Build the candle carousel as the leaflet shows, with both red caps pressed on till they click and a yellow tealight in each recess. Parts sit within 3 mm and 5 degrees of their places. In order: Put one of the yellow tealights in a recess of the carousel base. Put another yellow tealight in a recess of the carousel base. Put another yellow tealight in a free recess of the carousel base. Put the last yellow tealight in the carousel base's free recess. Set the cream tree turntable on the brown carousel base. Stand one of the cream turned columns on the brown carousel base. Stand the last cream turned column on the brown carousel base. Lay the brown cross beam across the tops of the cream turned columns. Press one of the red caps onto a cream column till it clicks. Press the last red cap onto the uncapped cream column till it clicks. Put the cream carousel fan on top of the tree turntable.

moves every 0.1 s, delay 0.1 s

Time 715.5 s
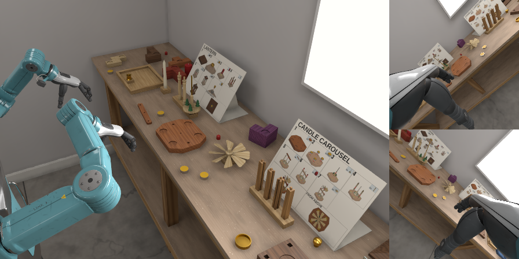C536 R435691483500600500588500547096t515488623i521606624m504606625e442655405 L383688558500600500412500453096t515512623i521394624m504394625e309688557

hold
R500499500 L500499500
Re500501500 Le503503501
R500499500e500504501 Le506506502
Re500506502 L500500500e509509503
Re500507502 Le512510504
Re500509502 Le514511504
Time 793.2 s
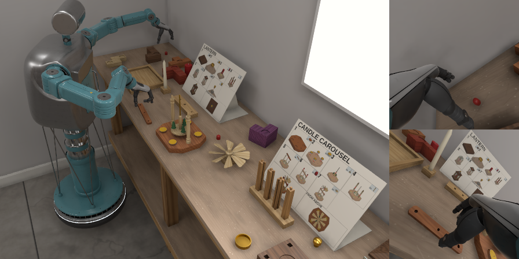C536 R437751658500600500593500536062t515501626i519595627m505560613e407703576 L455743856500600500420500440096t515512623i524394624m507394625e372700808

Rt500494498m501522500
hold
hold
hold
hold
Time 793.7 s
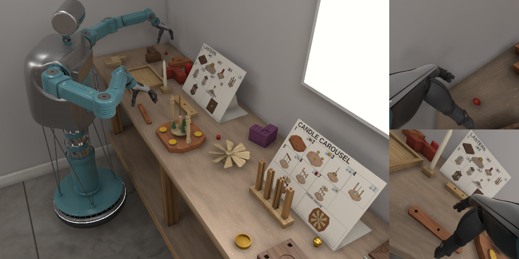C536 R437751658500600500593500536096t515488623i524605625m506606625e407703576 L455744856500600500420500440096t515512623i524394624m507394625e372700808

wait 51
R500508499t500506502i500498501m500497501 L500513498t500499500i500505501m500502500
R499516499t500513502i500492501m500491501 L500526497t500493501i500511501m500507500
R499519498t500516501i500488500m500487500 L500531497t500488501i500515501m500512500
R500516498i500489500m500489500 L500527497t500485501i500512500m500512500
R500509499t500509500i500490500m500489500 L499517498t500487500i500512500m500512500
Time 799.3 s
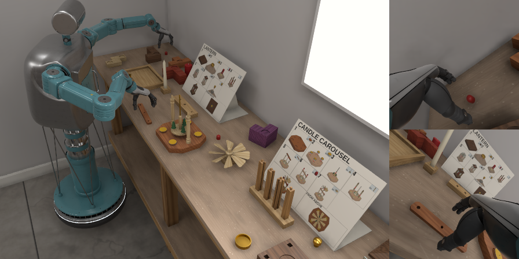C536 R436757658500600500593500536077t515502625i524594626m506595625e407706575 L455754855500600500420500440083t515503624i523407625m507403625e371701808

Rt500510500i500489500m500488500 Lt500487500i500512500m500512500
R500501500t500512500i500489500m500488500 Lt500486500i500512500m500512500
Rt500504500i500490500m500489500 Lt500487500i500511500m500512500
Rt500503500i500495500m500495500 Lt500490500i500505500m500512500
Rt500502500i500497500m500496500 Lt500498500i500504500m500505500
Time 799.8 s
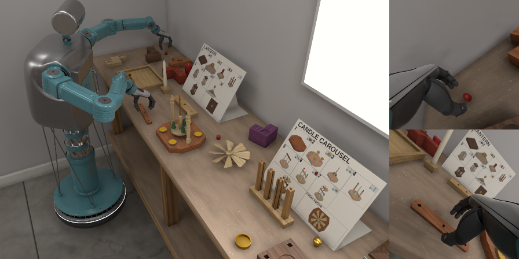C536 R437759658500600500593500536049t515514625i524578626m506579625e406707575 L455756854500600500420500440045t515483624i523425625m507421625e370702808

Rt500503500 Lt500498500m500504500
Rt500501500i500498500 Lt500501500m500501500
Rt500505499i500496499m500496499 Lt500495499i500503499m500503499
R499504501t500501500i500499500m501500500 L502503499t500499500i500501500m500501500
R498511504499501500500i500501500 L503510497t500495500i500503500m500503500
R498516505 L503515496t500500501i500499500m500500501
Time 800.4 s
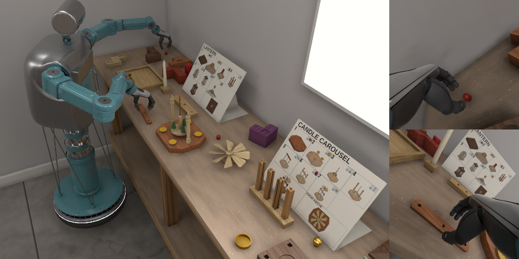C536 R436759658500600500593500535041t515518624i524574625m506574625e406708575 L455757854500600500420500440035t515479624i523429625m507428625e371703808

R499517503m500501500 L502516497499500500500
R500513500 L501515499t500501500m500499500
R500507500 L500514500
L500510500
L500505500
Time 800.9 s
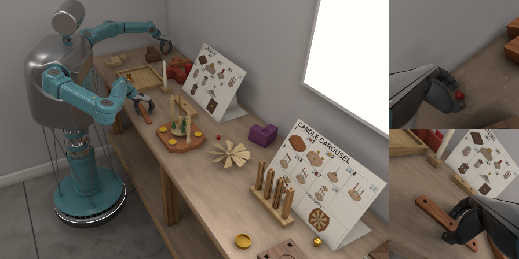C536 R436766659500600499594500535044t515517625i524576625m507576625e407712577 L456764853500600499420500440035t515478625i523428625m507428625e372705807

hold
hold
Rt500506500i500495500m500495500 Lt500495500i500503500m500505500
hold
Ri500495500m500495500 Lt500495500i500503500m500505500
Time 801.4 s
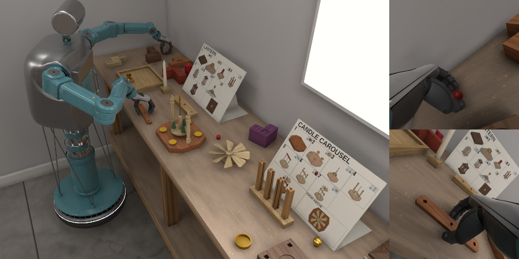C536 R436766659500600500594500535039t515520625i524574626m507574625e407712577 L456766853500600499420500440031t515476624i523429625m507430625e372706807

Rt500505500i500495500m500495500 Lt500496500i500503500m500505500
Rt500505500i500495500m500495500 Lt500496500i500503500m500505500
Rt500505500i500495500m500495500 Lt500496500i500503500m500505500
Rt500505500i500494500m500495500 Lt500496500i500503500m500505500
Rt500501500i500497500m500499500 Lt500496500i500503500m500505500
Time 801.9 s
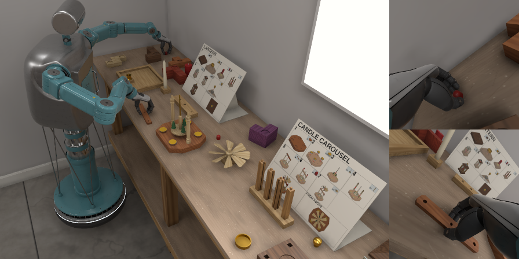C536 R436766659500600500594500535026t515526625i524567626m507567626e407712577 L456766853500600499420500440019t515470624i523434625m507437625e372706807

Rt500506498i500498499m500498499 Lt500501500i500503501m500500499
Rt501511497i499496498m500496498 Li500504500
Rt501515496i499494498m499494498 Li500504500m500499499
Li500506500
hold
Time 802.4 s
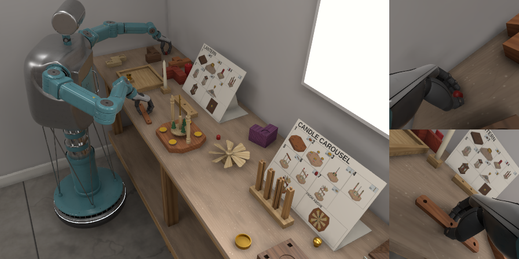C536 R436766659500600499594500535023t515528624i524566625m506566625e407712577 L456766853500600499420500440018t515471625i523439625m507437625e372706807

R500494500 L500494500i500505500
R500483500 L500483500i500506500
R501474499 L500473498i500506500
R501470498 L499470493t500498499i500504499
R503468497 L498473485500502500500t500493499m500502500
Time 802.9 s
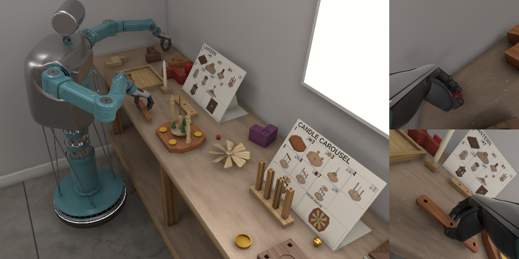C536 R436758659500600500594500535023t515528624i524566625m506566625e407708577 L456758852500600499420500440014t515471625i524447626m507437625e371704807

R507467494500501500500 L497479475500504500500t500489498i499502498m500504499
R510464490500503501500 L496482464500506500500t500499500i500502500m500501500
R513459487500503501500 L495482456500506501500t500498501m500504501
R514455485499503500500 L495481451500507500500t500499501
R515454485499504500500 L495481450499507500500m500505500
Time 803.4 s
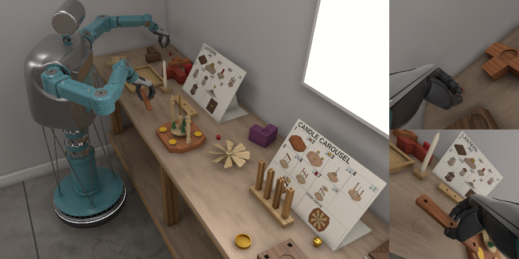C536 R441739654500600500595501532023t515528624i524566625m506566625e407697574 L454746835500600501415500447005t515465624i524450625m507441626e362697810

R515454485500504500500 L495481450499507500500t500495500m500506499
R515454485500503500500 L495480450499507501500t500495500m500506499
R515454485499503500500 L495480449499507501500m500505500
R515454485499504500500 L495480449499507500500t500498499i500501500m500501500
R515454486500504500500 L495481450499507500500t500492498i499504499m499502499
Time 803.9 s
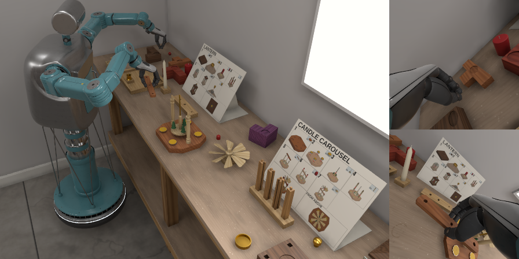C536 R449714646499600499597501525023t515528624i524566625m506566625e404685572 L450736808500600500409500458000t515460625i524449625m507449625e356693811

R515455486500503500500 L495481450499507500500t501488496i498506498m499505498
R513460487499503500500 L495480449499507501500t501487495i498506497m499505497
R510469489i499493498m500493497 L495480450500507501500m500505497
R506480494500502500500 L495481450500507501500t502489496
R503491497 L495481450499507500500e526506496
